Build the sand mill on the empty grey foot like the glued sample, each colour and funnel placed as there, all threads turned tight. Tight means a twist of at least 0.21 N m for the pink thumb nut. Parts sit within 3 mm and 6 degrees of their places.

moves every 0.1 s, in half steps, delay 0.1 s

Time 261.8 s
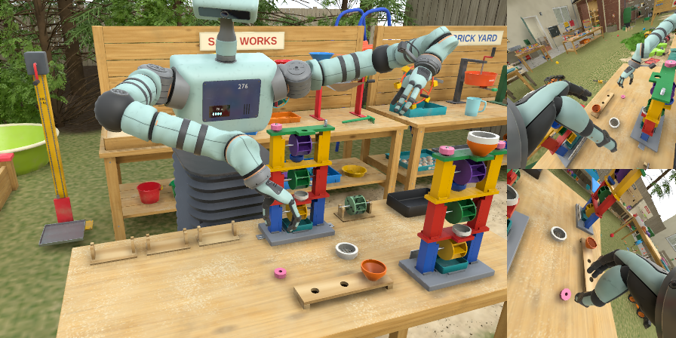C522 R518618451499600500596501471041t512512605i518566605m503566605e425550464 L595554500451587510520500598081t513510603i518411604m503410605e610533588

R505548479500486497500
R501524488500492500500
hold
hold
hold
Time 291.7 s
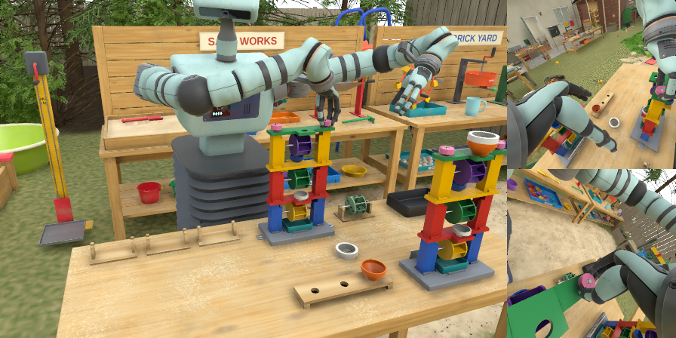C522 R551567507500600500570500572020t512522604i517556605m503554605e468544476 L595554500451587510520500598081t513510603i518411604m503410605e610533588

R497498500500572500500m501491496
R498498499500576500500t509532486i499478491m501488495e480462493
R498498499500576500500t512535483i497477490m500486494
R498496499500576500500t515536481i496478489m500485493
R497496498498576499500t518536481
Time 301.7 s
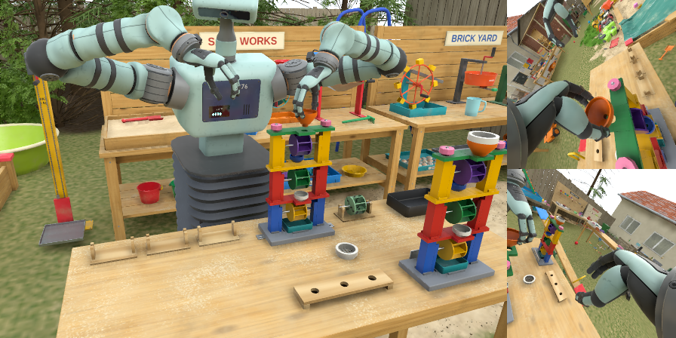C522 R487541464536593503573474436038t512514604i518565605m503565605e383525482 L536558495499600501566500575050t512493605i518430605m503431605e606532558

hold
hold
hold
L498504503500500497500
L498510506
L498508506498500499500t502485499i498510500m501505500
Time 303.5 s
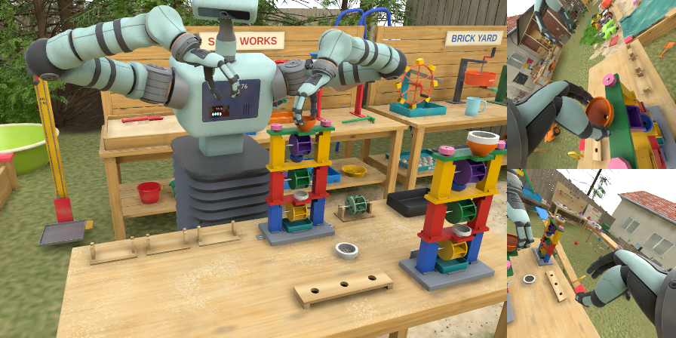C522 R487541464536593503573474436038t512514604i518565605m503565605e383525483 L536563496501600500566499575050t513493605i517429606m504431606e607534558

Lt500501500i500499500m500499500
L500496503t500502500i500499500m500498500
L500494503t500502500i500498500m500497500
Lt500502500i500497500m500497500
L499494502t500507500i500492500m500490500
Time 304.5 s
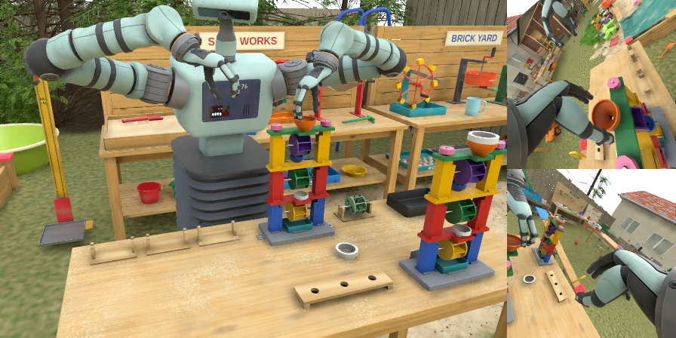C522 R487541464536593503573474436038t512514604i518565605m503565605e383525483 L536557495501600500566499575071t513502605i517419606m503419606e606532558

L576502454
L580528452
L573550454500500500500
L562564459
L546578467
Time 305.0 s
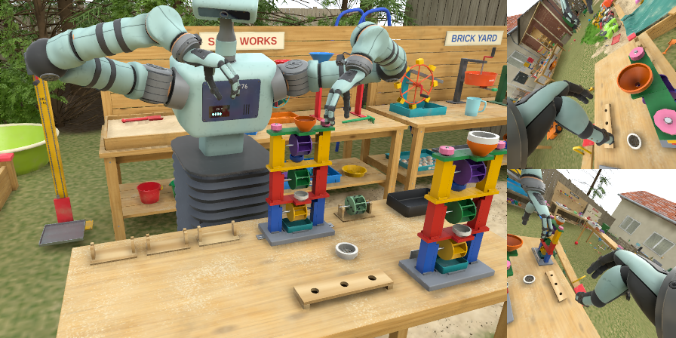C522 R487541464536593503573474436038t512514604i518565605m503565605e383525482 L556560483500600501566499575071t513503605i518419605m503419605e608537559

L532588474
L517596483
L508598489
L502598491
L500598493
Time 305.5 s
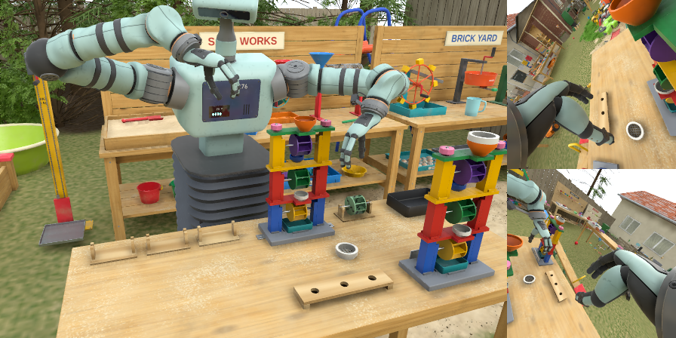C522 R487541464536593503573474436038t512514604i518565605m503565605e383525483 L564586476500600501566499575071t513503605i518419605m503419605e608551558

L500600493
L500598493499500502500
L500596493
L500592493
L499572494
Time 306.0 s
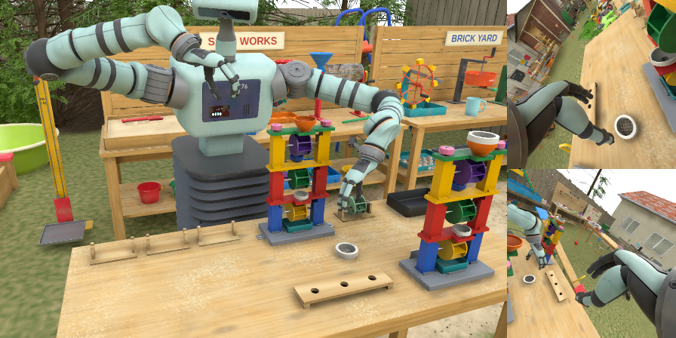C522 R487541464536593503573474436038t512514604i518565605m503565605e383525483 L565614473499600501567500575071t513503605i518419605m503419605e606567557

L500550497
L500524500
L499504502
L499498502
hold
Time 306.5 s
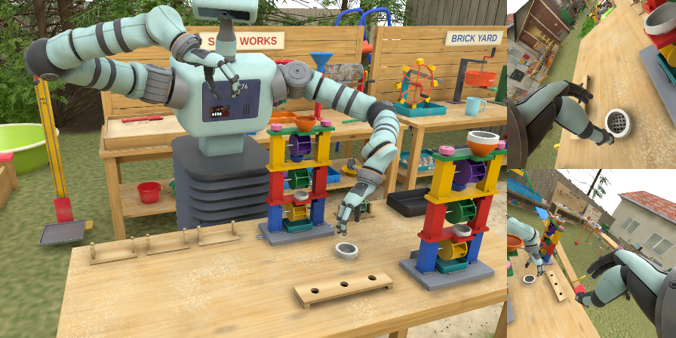C522 R487541464536593503573474436038t512514604i518565605m503565605e383525483 L565626472500600500566500575071t513503605i518419605m503419605e604574557

hold
L499518502
L499542502
L499560502498498499500
L500568503
L500558503
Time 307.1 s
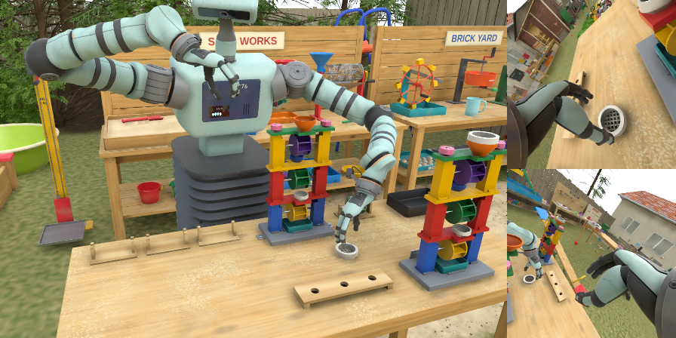C522 R487541464536593503573474436038t512514604i518565605m503565605e383525483 L565635472500600500566500575071t513503605i518419605m503419605e602579557

L499538502
L499516502
L500504503
hold
L499496502
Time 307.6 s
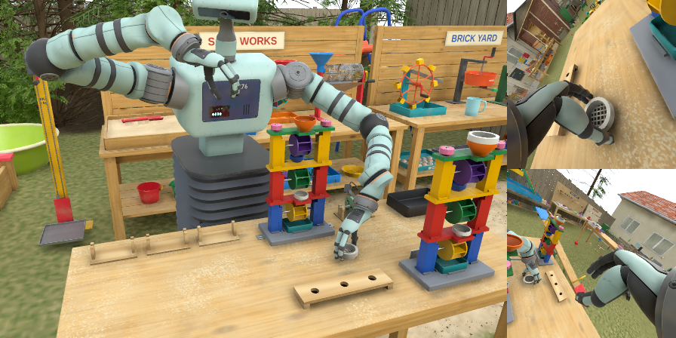C522 R487541464536593503573474436038t512514604i518565605m503565605e383525483 L565645472500600500566500575071t513503605i518419605m503419605e599584557

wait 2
Lt500497500i500504500m500503500
Lt500495500i500506500m500505500
Li500506500m500505500
Lt499496500i500506500m500505500
Lt499496500i500506500m500505500
Lt500496500i500506500m500505500
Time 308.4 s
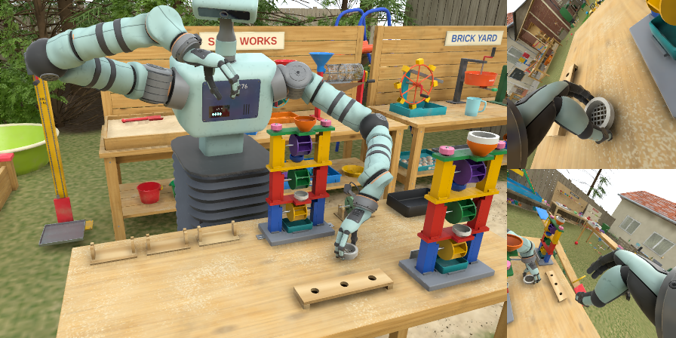C522 R487541464536593503573474436038t512514604i518565605m503565605e383525483 L565645472500600500566500575060t513498605i518426605m503424605e599584557

Lt500499500i500502500m500505500
Lt500501500i500501500m500505500
Lm500505500
Lt500494500i500504500m501500500
Lt501487500i500507500m500501500
Lt501483500i499509500m500502500
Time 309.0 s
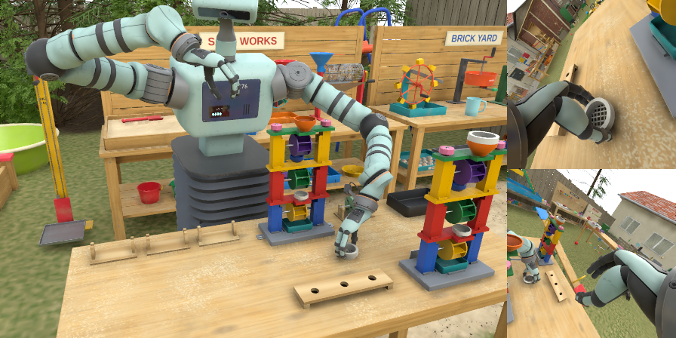C522 R487541464536593503573474436038t512514604i518565605m503565605e383525483 L565645472500600500566500575054t513497604i518430605m504430605e599584557

L499492502m500504499
L498466503t500485499i499511499m500505499
L499436504t500486499e518460499
L499410512
L499394522
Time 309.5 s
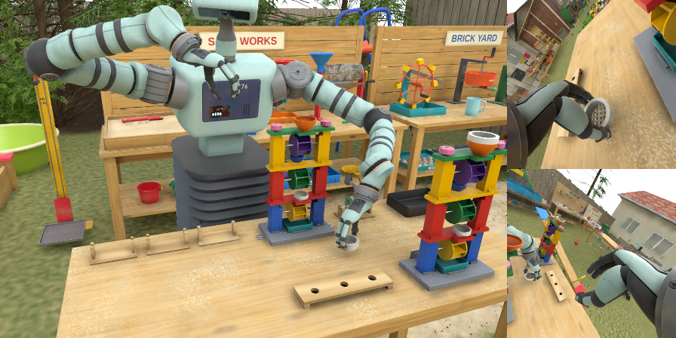C522 R487541464536593503573474436038t512514604i518565605m503565605e383525483 L565633473500600499566500575052t512495605i518430605m503430605e603576558

L498390526
L499390529
L499388529
L499388529
L499388529
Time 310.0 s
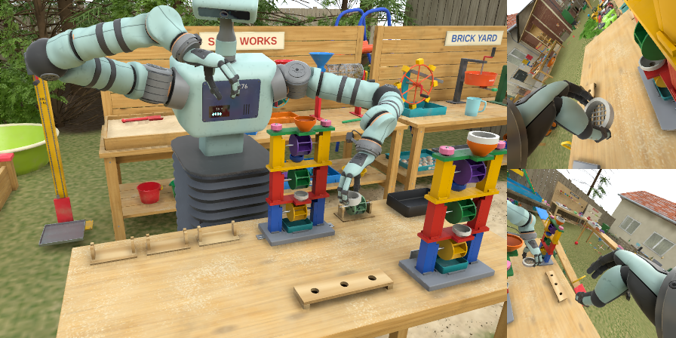C522 R487541464536593503573474436038t512514604i518565605m503565605e383525483 L565606479501600499566500575052t512495605i518430605m503430605e609562563

L497390528
L497388528
L499388529
L496390529
L487390531
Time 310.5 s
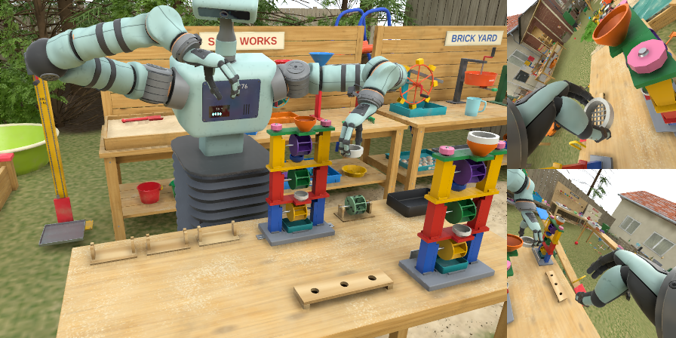C522 R487541464536593503573474436038t512514604i518565605m503565605e383525483 L564576487500600499566500576052t512495605i518430605m503430605e611545568

L474394533500502500500
L458402534
L435424531
L413450530
L401474524
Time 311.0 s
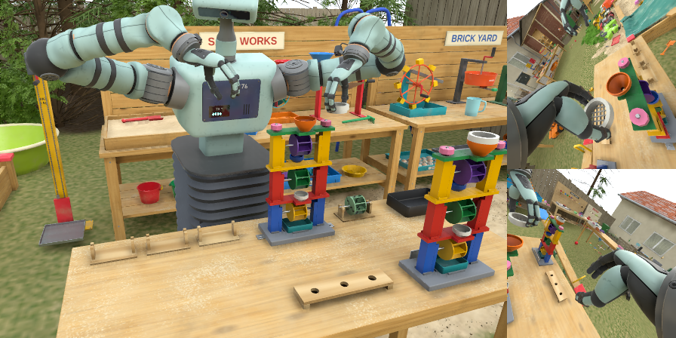C522 R487541464536593503573474436038t512514604i518565605m503565605e383525482 L552552495501600499566500575052t512495605i518430605m503430605e609533568

L401496514
L437518501
L479532492
L499524494
L502508501
